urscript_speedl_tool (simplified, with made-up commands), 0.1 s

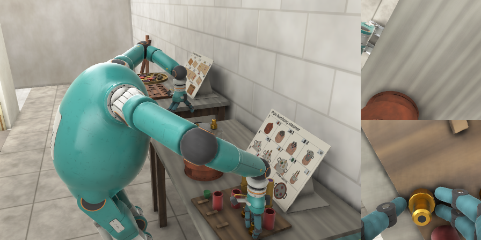R 234 739 848, 0 100 0, -3 0 100, 33, tips 0 -26 145, 12 25 146, -12 25 146. L -11 579 1503, 0 100 2, 67 -1 74, 126, tips 0 95 132, 12 -93 134, -12 -93 134. Base. Camera 769, -1 37 93, 100 2 0

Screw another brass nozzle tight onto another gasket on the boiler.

right: speedl(in_tool([0.000, 0.000, 0.000, 0.00, 0.00, 0.00]), a=5)
right: rq_move(202)
right: set_thumb([0.000, 0.000, 0.000])
right: set_index([0.000, -0.010, 0.000])
right: set_middle([0.000, 0.000, 0.000])
left: speedl(in_tool([0.000, 0.000, 0.000, 0.00, 0.00, 0.00]), a=5)
left: rq_move(0)
left: set_thumb([0.000, 0.000, 0.000])
left: set_index([0.000, 0.000, 0.000])
left: set_middle([0.000, 0.000, 0.000])
set_base([0.000, 0.000, 0.00])
